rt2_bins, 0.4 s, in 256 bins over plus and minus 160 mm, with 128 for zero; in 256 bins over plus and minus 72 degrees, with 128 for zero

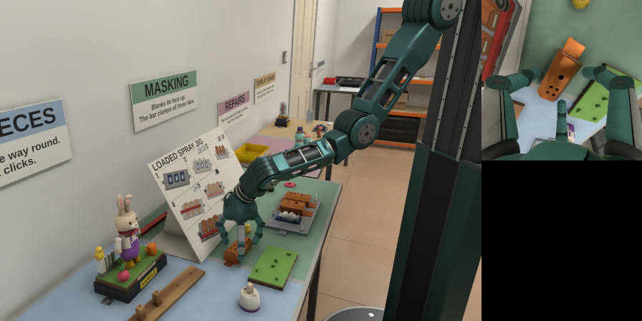R 557 -30 35, -1 0 -100, -69 72 0, 77, tips 0 -47 152, 40 23 152, -40 23 152. Base. Camera 803 759 601, -28 -89 -36, -96 30 0

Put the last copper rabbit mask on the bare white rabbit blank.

0 128 128 121 128 127 128 121 128 128 128 128 128 128 128 128 128 128 128 128
